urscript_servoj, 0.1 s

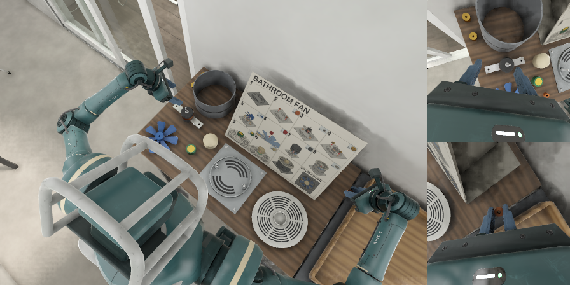R joints 28 62 -13 82 -95 89 -58, 478 -447 76, 23 38 -90, 86 -52 0, 18. L joints 38 55 -24 114 -109 88 -1, 482 268 142, 38 -30 -88, -62 -79 0, 71. Torso joints 353. Base. Camera 72 -178 1051, 31 22 -92, 51 -86 -4
servoj([0.4872, 1.0897, -0.2327, 1.4304, -1.6531, 1.5484, -1.0069]) # right
rq_move(213) # right
servoj([0.6626, 0.9665, -0.4225, 1.9828, -1.8981, 1.5351, -0.0110]) # left
rq_move(90) # left
set_torso([0.353])
set_base([0.000, 0.000, 0.0000])

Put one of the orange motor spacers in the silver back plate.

servoj([0.2217, 1.2156, -0.0803, 1.6140, -1.5342, 1.4743, -0.9603]) # right
rq_move(254) # right
servoj([0.6636, 0.9665, -0.4228, 1.9834, -1.8989, 1.5360, -0.0102]) # left
set_base([0.000, 0.000, 0.0002])
